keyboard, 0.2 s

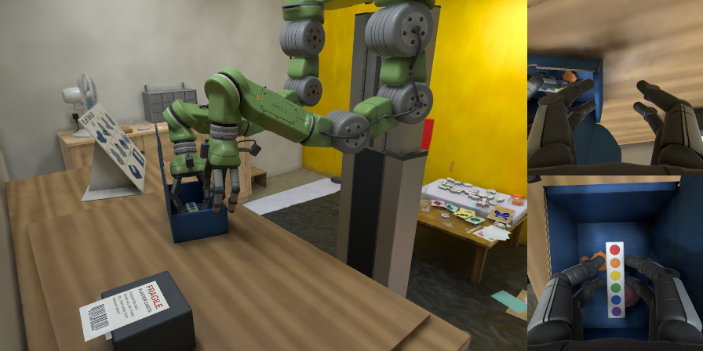R -195 391 826, 13 93 -35, -94 0 -34, 27, tips 18 -22 146, 18 21 146, -18 23 146, -18 -22 146. L -110 321 721, -12 99 -5, 38 0 -93, 60, tips 18 38 147, 18 -38 147, -18 -38 147, -18 37 146. Base. Camera 442, -1 34 94, 100 2 0

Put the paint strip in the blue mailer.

R> a1 r1 z9
